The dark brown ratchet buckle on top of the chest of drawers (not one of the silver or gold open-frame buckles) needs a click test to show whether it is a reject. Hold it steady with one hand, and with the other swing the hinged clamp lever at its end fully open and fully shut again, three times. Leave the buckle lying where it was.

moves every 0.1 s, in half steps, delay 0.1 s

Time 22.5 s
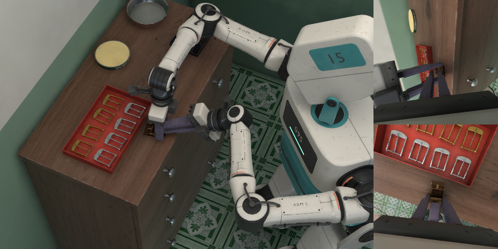C556 R478905521498600500523500597040e512849588 L481899520416550521548587489012e540866431

L504526499
L499518501
L499508501
hold
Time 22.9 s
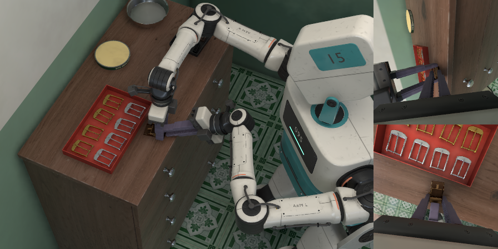C556 R478905521498600500523500597040e512848588 L481902520416550521549587489012e541867431

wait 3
L499500499
L500500500
hold
R503512500 L500502500
hold
hold
L499488501
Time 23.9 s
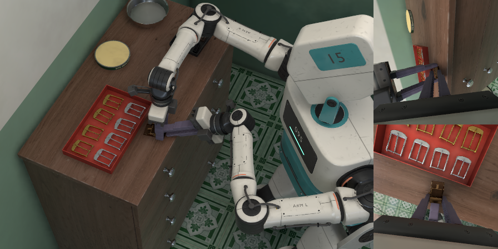C556 R478905521498600500523500597040e512848588 L482902520416550521549587489012e541867431

L497476503
L489478503
L480488503
L486500503499500499500
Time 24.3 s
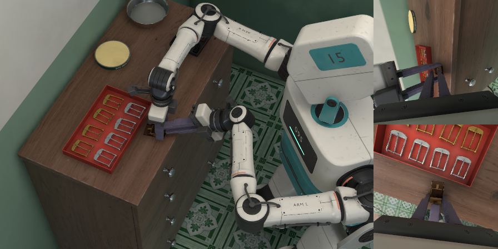C556 R478905521498600500523500597040e512848588 L479898521416550520549586489012e540865432

L494516503497500494500
L499546501497500489500
L496574501497500486500
L497576500497500486500
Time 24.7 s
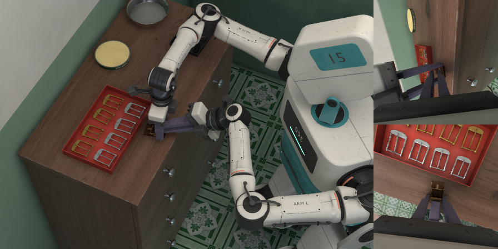C556 R478905521498600500523500597040e511849588 L479899521417552520551585488009e540866433

L497562500497500489500
L497522500500500494500
L500490500500500497500
L506486497500500503500
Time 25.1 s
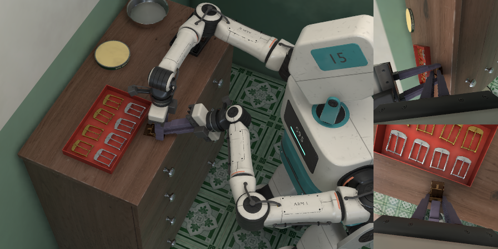C556 R478905521498600500523500597040e512849588 L480900521417553520551585488013e540865433

L513492496501500507500
L511514497
L503524500
L500518500
